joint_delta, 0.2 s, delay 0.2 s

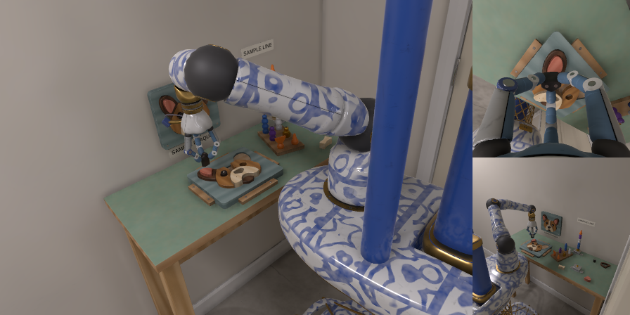R joints -65 59 -76 103 61 71 53, 503 119 106, 0 -2 -100, 13 -99 2, 26, tips 0 -20 146, 18 10 146, -19 11 146. Torso joints 579. Base. Camera -245 599 622, 66 -54 -52, -68 -72 -12

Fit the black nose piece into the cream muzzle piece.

R464512426644526505707485t500505498i492498497m509495496 T499
